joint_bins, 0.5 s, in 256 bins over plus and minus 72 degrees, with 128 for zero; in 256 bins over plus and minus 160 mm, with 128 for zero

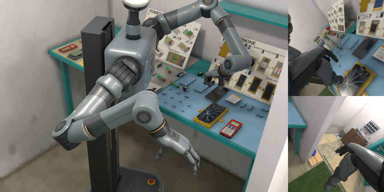R joints -35 55 63 136 82 -88 8, 352 -493 255, 0 0 -100, 100 0 0, 96, tips 17 -13 122, 29 106 123, 6 107 125, -18 107 121. L joints 111 50 -116 96 -56 97 11, 434 134 156, -1 1 -100, 76 -65 -1, 30, tips 17 -14 123, 26 -79 125, 6 -44 75, -13 -40 67. Torso joints 668. Base. Camera 424 -1248 1026, -20 80 -57, 97 25 2

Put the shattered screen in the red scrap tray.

128 127 128 128 128 128 128 255 128 128 128 128 128 128 128 128 128 128 128 128 107 118 125 112 137 110 151 90 128 136 129 128 121 129 128 128 129 128 128 129 128 128 128 128
